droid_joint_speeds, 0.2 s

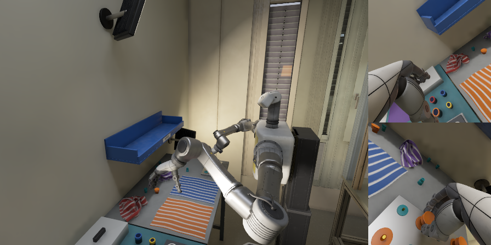R joints 28 75 -42 134 -145 71 -114, 466 -283 56, 3 -3 -100, 100 0 3, 23, tips 15 30 134, 26 69 136, 7 71 136, -11 63 132. L joints -1 85 22 133 77 -81 41, 489 465 315, 0 0 -100, -100 0 0, 104, tips 9 10 133, 25 -112 135, 7 -113 135, -11 -113 131. Torso joints 753. Base. Camera 159 1179 831, 31 -91 -28, -95 -32 -1

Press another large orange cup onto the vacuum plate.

[-0.05, -0.03, -0.04, -0.04, -0.08, -0.05, 0.00, 0.92, 0.000, 0.000, 0.000, 0.000, 0.000, 0.000, 0.000, 0.000, 0.000, 0.000, 0.000, 0.000, 0.00, 0.00, 0.00, 0.00, 0.00, 0.00, 0.00, 0.00, 0.000, 0.000, 0.000, 0.000, 0.000, 0.000, 0.000, 0.000, 0.000, 0.000, 0.000, 0.000, 0.000, 0.000, 0.000, 0.00]
